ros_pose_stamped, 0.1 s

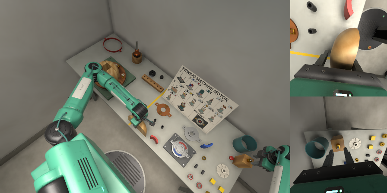R 702 -512 174, 0 0 -100, -99 -15 0, 34. L 424 112 65, 0 0 -100, -100 0 0, 68. Base. Camera 204 -102 1015, 36 31 -88, 70 -71 4
right_pose: {position: {x: 0.7016, y: -0.5116, z: 0.1737}, orientation: {x: -0.758, y: 0.652, z: 0.000, w: 0.002}}
right_gripper: {position: 0.0343}
left_pose: {position: {x: 0.4236, y: 0.1117, z: 0.0648}, orientation: {x: -0.708, y: 0.706, z: 0.000, w: 0.000}}
left_gripper: {position: 0.0683}
base: {forward: 0.0000, left: 0.0000, turn_left: 0.000}

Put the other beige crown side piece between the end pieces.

right_pose: {position: {x: 0.7017, y: -0.5116, z: 0.1737}, orientation: {x: -0.758, y: 0.652, z: 0.000, w: 0.002}}
left_pose: {position: {x: 0.4236, y: 0.1116, z: 0.0650}, orientation: {x: -0.708, y: 0.706, z: 0.000, w: 0.000}}
left_gripper: {position: 0.0283}
base: {forward: 0.0001, left: 0.0001, turn_left: 0.000}
